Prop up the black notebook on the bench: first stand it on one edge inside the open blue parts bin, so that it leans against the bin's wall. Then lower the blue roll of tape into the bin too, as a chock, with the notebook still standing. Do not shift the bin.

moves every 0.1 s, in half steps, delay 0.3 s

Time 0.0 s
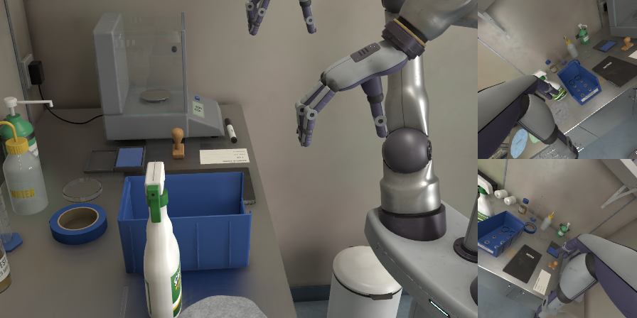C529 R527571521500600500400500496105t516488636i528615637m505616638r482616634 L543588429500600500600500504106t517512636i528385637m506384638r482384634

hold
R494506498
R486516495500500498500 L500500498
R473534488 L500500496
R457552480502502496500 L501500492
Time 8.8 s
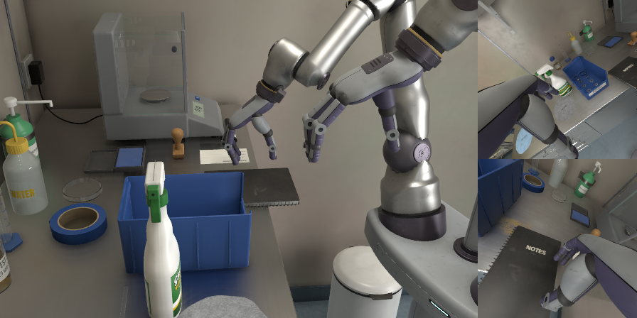C529 R516647521523596486406526522067t517505637i526589638m505588638r485589634 L544588417500600500600499504106t517512636i528385637m506384638r482384634

R550522554485538467500t500502500i500497500m500498500
R543526542481538466500t501514498i499489498m500494499
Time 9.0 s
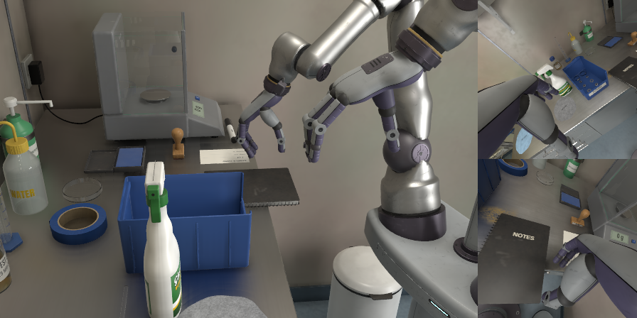C529 R524649530531593478414537534057t517511637i525584638m506586638r485586634 L544588417500600500600500504106t517512636i528385637m505384638r482384634

R534528529477538468500t500503500i500499500m500499500
R525526516474536472500t500510498i500497499m500497499
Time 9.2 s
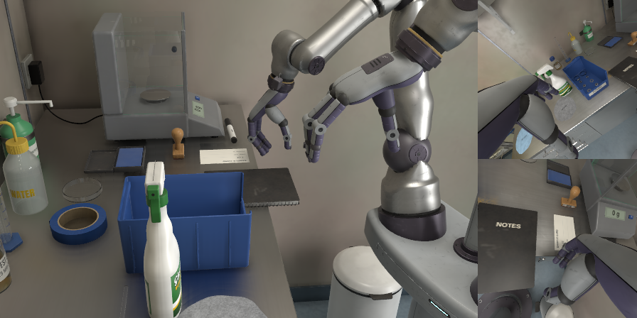C529 R531651536539585464428552545050t517516637i525582638m505584638r485584634 L544588417500600500600500504106t517512636i528385637m506384638r482384634

R518524505472536474500t499497501i500505501m500502501
R512526501470536473500
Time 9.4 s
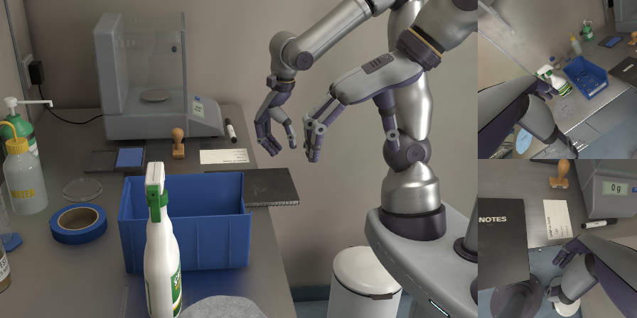C529 R535654538542576451441564549041t517522636i525578637m506581637r485584634 L544588417500600500600500504106t517512636i528385637m505384638r482384634

R506524497468534475500t500496501
R504522494466534477500m500501500
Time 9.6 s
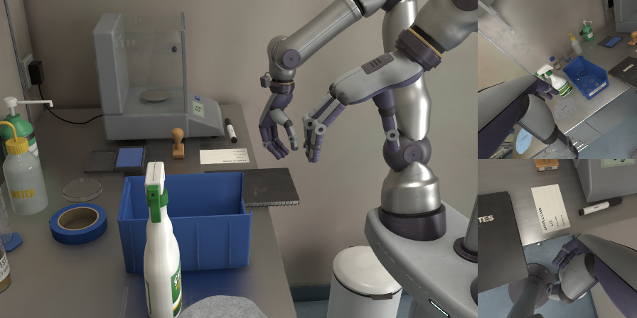C529 R536655538542568440451573549039t517524636i525579637m506581637r485584634 L544588417500600500600500504106t517512636i528385637m505384638r482384634

R501520490466534479500i500501500
R495518484463534481500
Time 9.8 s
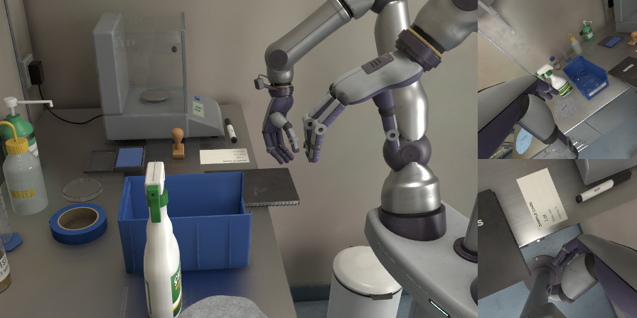C529 R537658537539556427465582545045t516520637i525582638m505582638r485584634 L544588417500600500600500504106t517512636i528385637m505384638r482384634

R490516475461532481500
R484514471461528483500
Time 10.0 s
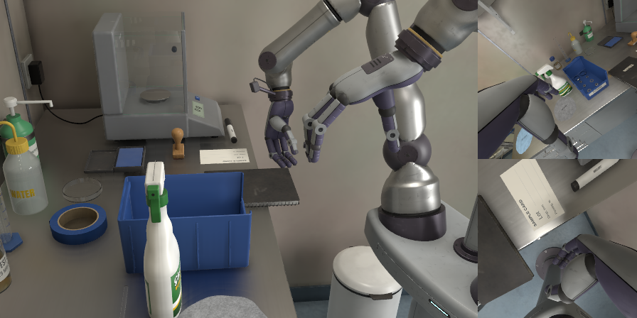C529 R536659535531539413480592535046t517520637i525582638m505583638r485584634 L544588417500600500600500504106t517512636i528385637m506384638r482384634

R479510466463524485500
R479508466467520487500
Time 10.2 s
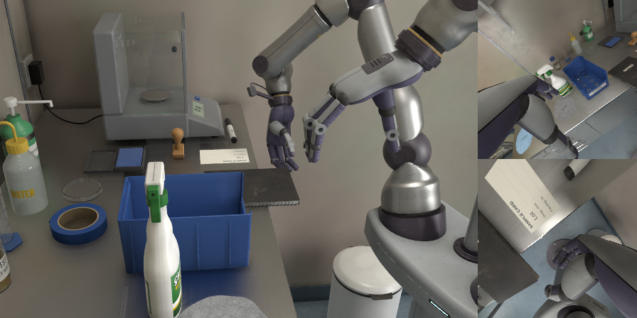C529 R535660532524528407487596526046t517520637i525583638m506583638r485584634 L544588417500600500600500504106t517512636i528385637m506384638r482384634

R484508475477514492500
R489506483486510495500
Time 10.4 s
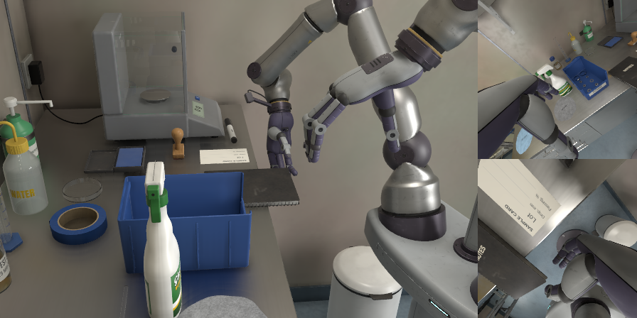C529 R533661528517513402495599513046t517520637i525583638m505583638r485584634 L544588417500600500600500504106t517512636i528385637m506384638r482384634

R495502490
hold
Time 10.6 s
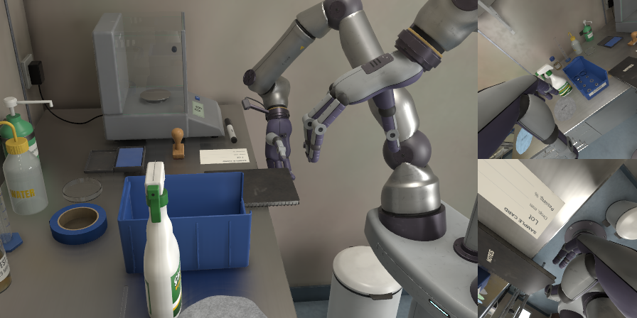C529 R530661525511503401499600503046t517520637i525583638m505583638r485584634 L544588417500600500600500504106t517512636i528385637m505384638r482384634

R500500500500500500500
hold
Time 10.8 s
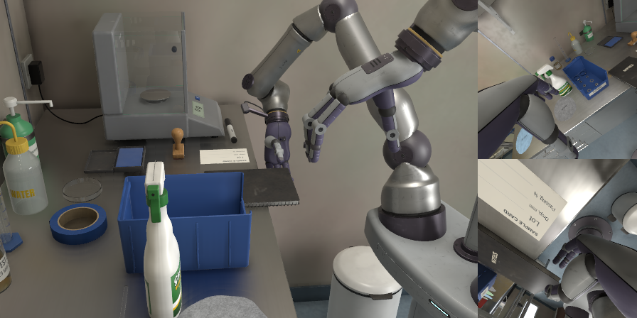C529 R530661524509501400500600501046t517520637i525583638m505583638r485584634 L544588417500600500600500504106t517512636i528385637m505384638r482384634

Rt500503500i500497500m500497500r500497500
R498498496t500506500i499495500m500495500r500495500
R497498488i499494500m500495500r500495500
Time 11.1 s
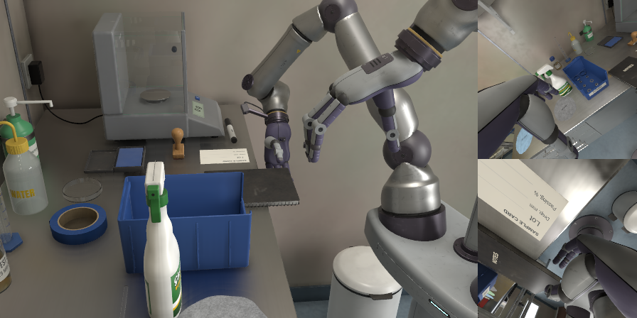C529 R530661524509500400500600500046t517520637i525583638m506583638r485584634 L544588417500600500600500504106t517512636i528385637m505384638r482384634

R496498478t500505500i499494500m500495500r500495500
R493496469t500504500i499494500m500495500r500495500
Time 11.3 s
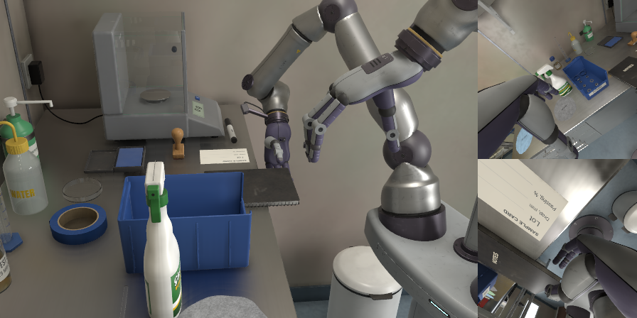C529 R529661524509500400500600500041t517523637i525580638m505580638r486581634 L544588417500600500600500504106t517512636i528385637m506384638r482384634

R491496463t500504500i499494500m500495500r500495500
R491498461t500505500i499494500m500495500r500495500
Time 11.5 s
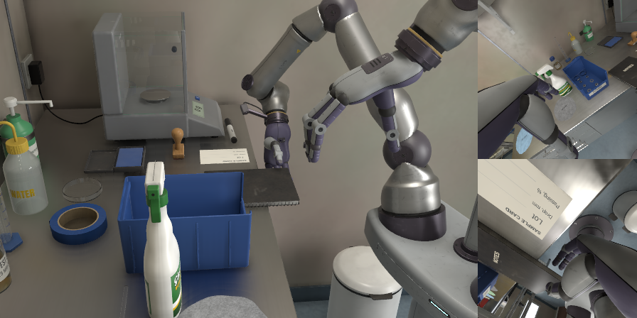C529 R529661521509500400500600500034t517526637i525576638m506577638r486578634 L544588417500600500600500504106t517512636i528385637m506384638r482384634

R491500461t500505500i499494500m500495500r500495500
R491500465t500505500i499494500m500495500r500495500
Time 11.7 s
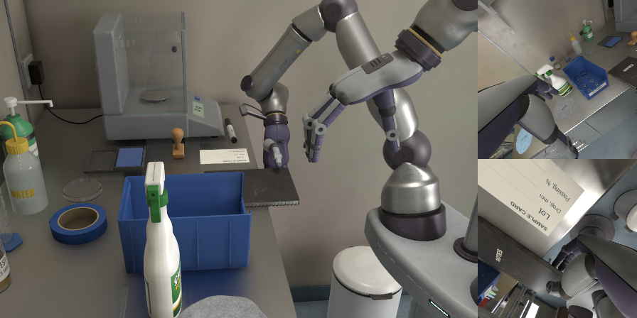C529 R528660517509500400500600500028t517529637i524572638m506574638r486575634 L544588417500600500600500504106t517512636i528385637m506384638r482384634

R494500475t500505500i499494500m500495500r500495500
R497500486t499505500i499494500m500495500r500495500
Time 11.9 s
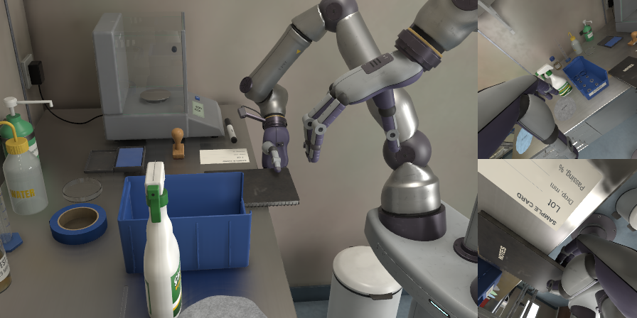C529 R527660513509501400500600501021t517532637i524568638m505571638r486572634 L544588417500600500600500504106t517512636i528385637m506384638r482384634

R499500492t499505500i500499500m500495500r500495500
Rt500505500i500499499m500495500r500495500
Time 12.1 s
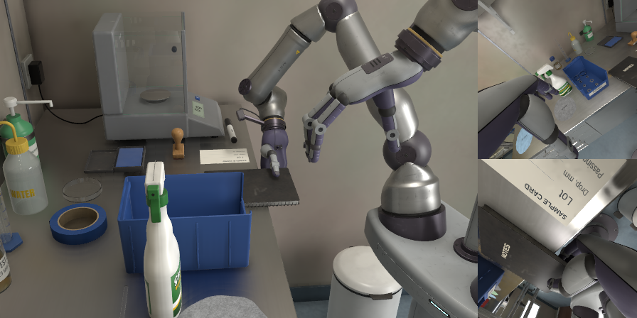C529 R526660510509501400500600501015t517535637i524565638m506568638r487568634 L544588417500600500600500504106t517512636i528385637m505384638r482384634

Rt500502500i500496499m500499500r501494500
Rt502516494i499487496m500496497r500497499
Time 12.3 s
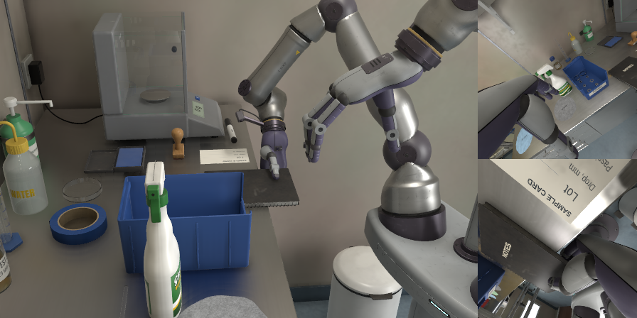C529 R526660509509501400500600501011t516537637i524564639m505565638r487565634 L544588417500600500600500504106t517512636i528385637m505384638r482384634

Rt503531486i498479492m500491495r500494498
Rt505541479i498474488m500488494r501492497
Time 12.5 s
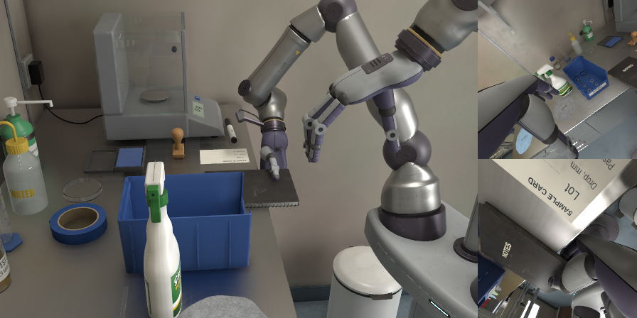C529 R526660509509501400500600501010t516537638i524564638m505564639r487564635 L544588417500600500600500504106t517512636i528385637m505384638r482384634

Rt505539480r501493497
Rt505539480m500488494
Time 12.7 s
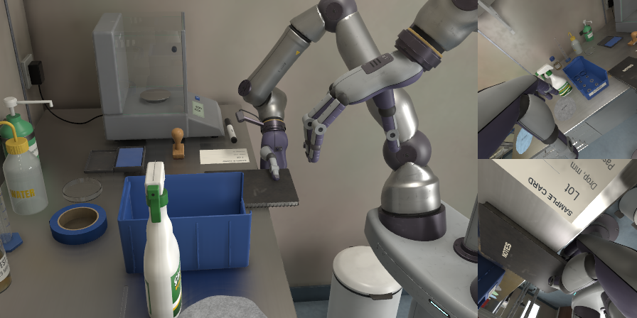C529 R526660509509501400500600501007t517539637i523562638m506563637r487563634 L544588417500600500600500504106t517512636i528385637m505384638r482384634

Rr501493497
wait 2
R500494500
R500486500498500498500
R498470496496504496500
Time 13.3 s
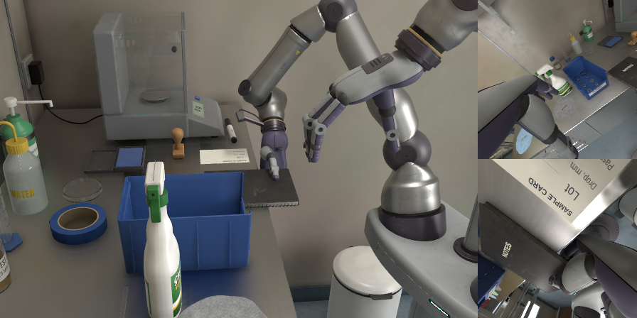C529 R526660509509501400500600501006t517539637i523562638m506563637r487563634 L544588417500600500600500504106t517512636i528385637m506384638r482384634

R497456492495508494500
R495442486489512489500
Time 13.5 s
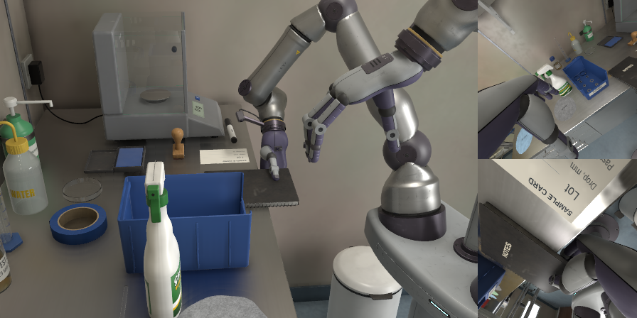C529 R526659509509500400500600500006t517539637i523562639m506563637r487562634 L544588417500600500600500504106t517512636i528385637m506384638r482384634

R492432477483518483500i498473487m500490495
R486424471480526478500
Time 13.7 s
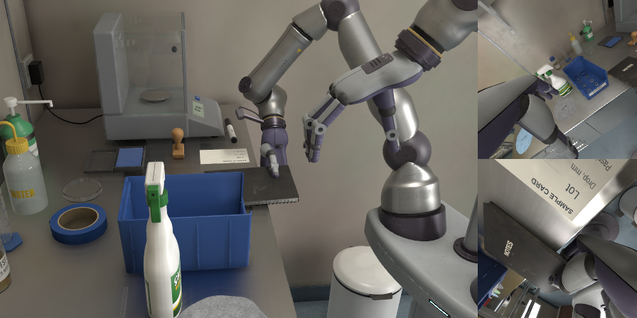C529 R526656509507499400502600499006t518540637i523563639m506562637r487561633 L544588417500600500600500504106t517512636i528385637m506384638r482384634

R483422466476530476500t501539480i498471487r500499500
R479422464474530474500
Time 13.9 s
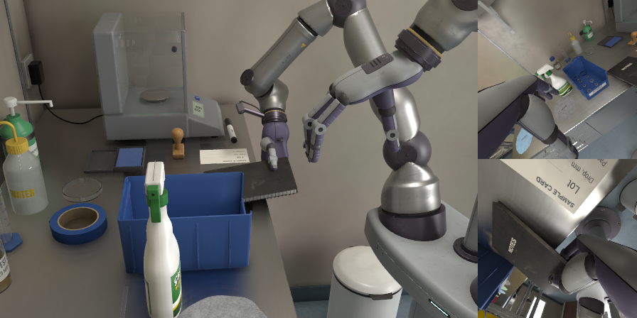C529 R525649507501494400507600495006t519540637i523563639m506561637r488558633 L544588417501600500600499504106t517512636i528385637m506384638r482384634

R475422460474530474500t499538480i497470485
R471424458474530476500t498536481r500497499
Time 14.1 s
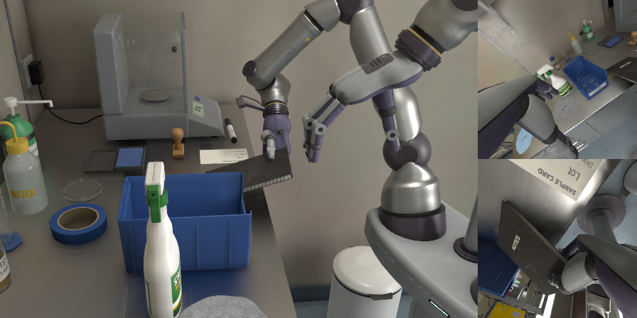C529 R522638503487486402516597483006t521540636i524565639m506561637r488557632 L544588417501600500600499504106t517512636i528385637m505384638r482384634

R470426453474530476500
R466428451476530474500
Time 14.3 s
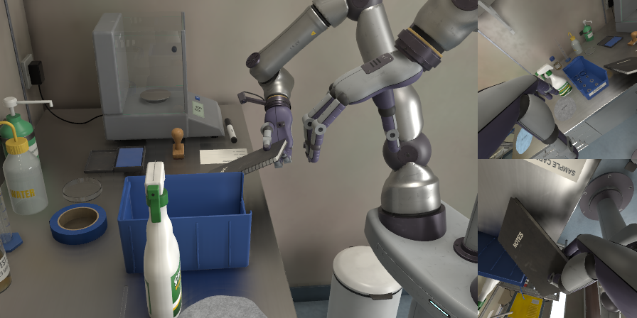C529 R520632500477480405523594475005t521541636i524565640m506561637r488557633 L544588417501600500600499504106t517512636i528385637m505384638r482384634

R464430449476530474500
R464432447476530474500t497537481r500497499
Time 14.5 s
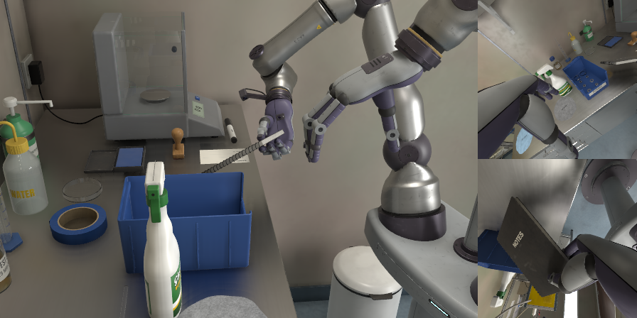C529 R515622494461473412529587461005t521541636i524565639m505561637r488557632 L544588417501600500600499504106t517512636i528385637m505384638r482384634

R466434445476530474500
R468434445474530476500
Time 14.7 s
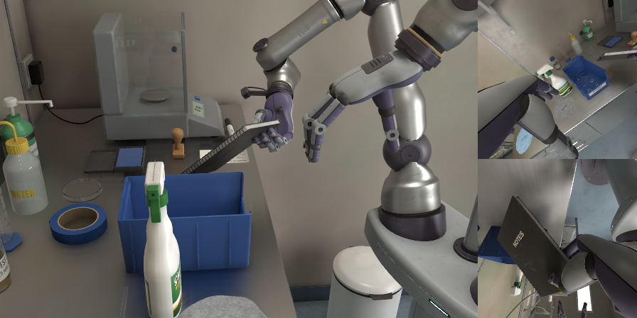C529 R512616490451471417532582453005t521541636i524565639m505561637r488557632 L544588417501600500600499504106t517512636i528385637m505384638r482384634

R470438449474530478500t496537481m500492496
R470436451472530476500
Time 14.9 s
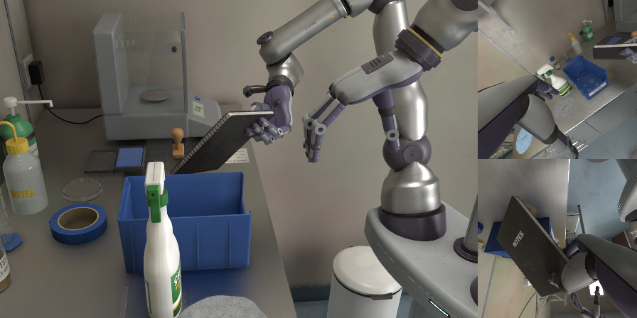C529 R507609484439470426535574442005t521541636i524565639m506561637r488557633 L544588417501600500600499504106t517512636i528385637m505384638r482384634

R470440453472528478500
R470442455470526477500
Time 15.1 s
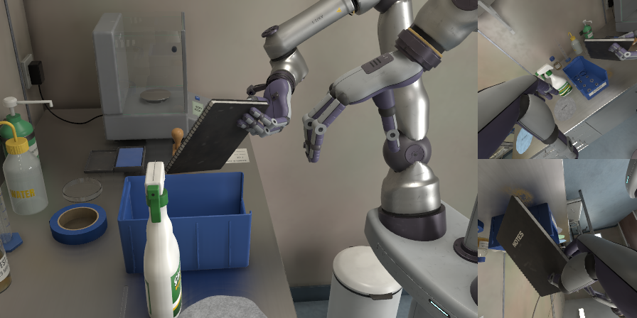C529 R503602479429470437534564431005t521541636i524565639m506561637r488557633 L544588417501600500600499504106t517512636i528385637m506384638r482384634

R471448458470526477500t495536481r500495498
R471454459470526475500
